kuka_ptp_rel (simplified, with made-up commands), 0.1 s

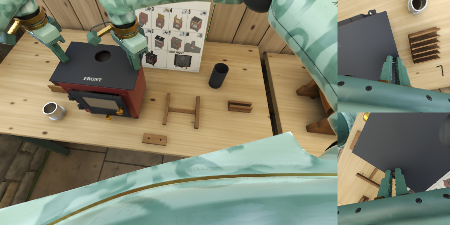R joints 96 7 -104 74 124 -93 157, 497 -2 255, -1 0 -100, 89 46 -1, 8. L joints 72 23 -54 62 103 -127 -157, 591 231 256, 0 0 -100, 78 63 0, 9. Torso joints 400. Base. Head -14 64. Camera 107 -15 655, 43 -11 -90, -25 -97 0

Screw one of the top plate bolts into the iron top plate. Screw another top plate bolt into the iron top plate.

R: PTP_REL {A1 -0.03, A2 0.10, A3 0.04, A4 0.01, A5 -0.03, A6 -0.03, A7 -0.06}
R: GRIP(0.0)
L: GRIP(0.3)
